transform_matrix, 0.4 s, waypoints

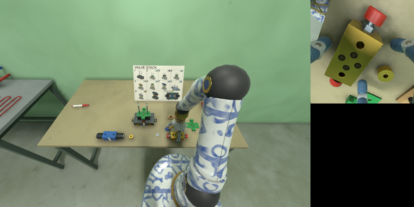R 378 4 28, -7 -1 -100, 100 -1 -7, 94, tips 0 -58 146, 46 27 147, -46 27 147. Base. Head 0 48. Camera 19 151 732, 67 0 -74, 0 -100 0
matrix: 0.010 0.997 -0.073 0.378 1.000 -0.010 -0.007 0.004 -0.008 -0.073 -0.997 0.028; gripper: 0.094; thumb: 0.000 -0.058 0.146; index: 0.046 0.027 0.147; middle: -0.046 0.027 0.147
base: 0.000 0.000 0.000
head: 0.001 0.839

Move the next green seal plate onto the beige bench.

matrix: 0.037 0.997 -0.073 0.381 0.999 -0.036 0.004 0.008 0.001 -0.073 -0.997 0.077; gripper: 0.076; thumb: 0.000 -0.046 0.146; index: 0.036 0.021 0.147; middle: -0.036 0.021 0.147
